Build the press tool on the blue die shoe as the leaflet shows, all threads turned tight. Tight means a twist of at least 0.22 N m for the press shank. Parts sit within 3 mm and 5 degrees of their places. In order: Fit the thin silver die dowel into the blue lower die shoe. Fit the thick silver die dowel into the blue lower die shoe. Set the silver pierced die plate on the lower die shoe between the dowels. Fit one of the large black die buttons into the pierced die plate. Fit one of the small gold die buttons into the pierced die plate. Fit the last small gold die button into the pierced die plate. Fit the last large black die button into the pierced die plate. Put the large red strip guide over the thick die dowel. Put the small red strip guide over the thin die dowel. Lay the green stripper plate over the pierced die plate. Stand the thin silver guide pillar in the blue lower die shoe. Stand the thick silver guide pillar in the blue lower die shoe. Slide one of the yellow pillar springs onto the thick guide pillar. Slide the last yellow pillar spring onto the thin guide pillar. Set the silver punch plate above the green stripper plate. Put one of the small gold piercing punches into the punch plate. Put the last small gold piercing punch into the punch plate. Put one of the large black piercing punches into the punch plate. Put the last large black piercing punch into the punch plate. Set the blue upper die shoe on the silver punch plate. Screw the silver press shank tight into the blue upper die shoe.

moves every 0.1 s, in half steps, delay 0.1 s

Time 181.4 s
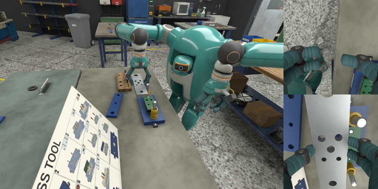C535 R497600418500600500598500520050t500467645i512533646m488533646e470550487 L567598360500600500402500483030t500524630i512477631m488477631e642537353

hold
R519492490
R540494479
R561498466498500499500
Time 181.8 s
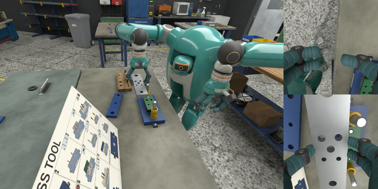C535 R499601417500600500598500520050t500467645i512533646m488533646e471551484 L567598360500600500402500483030t500524630i512477631m488477631e642537353

R569500461
R560500468497500501500
R540502479
R518498492e508496486
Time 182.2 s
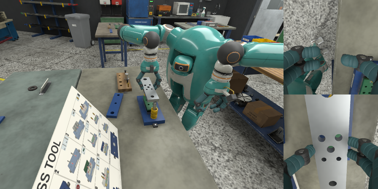C535 R512602409500600499598500520050t500467645i512533646m488533646e476552474 L567598360500600500402500483030t500524630i512477631m488477631e642537353

R505494499e502494497
Re499494502
hold
hold
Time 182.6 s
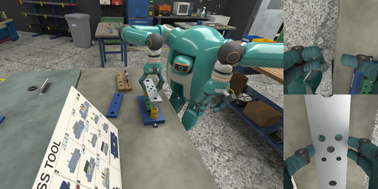C535 R513603409500600499598500520050t500467645i512533646m488533646e476551474 L567598360500600500402500483030t500524630i512477631m488477631e642537353

hold
R502494501
R502498501
R502502501
R500500500
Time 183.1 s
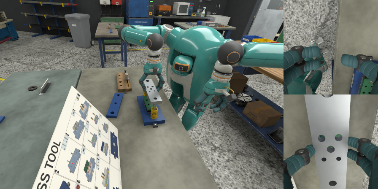C535 R513604409500600499598500520050t500467645i512533646m488533646e476552474 L567598360500600500402500483030t500524630i512477631m488477631e642537353

R500498500
R502496501
R502498501
R502500501
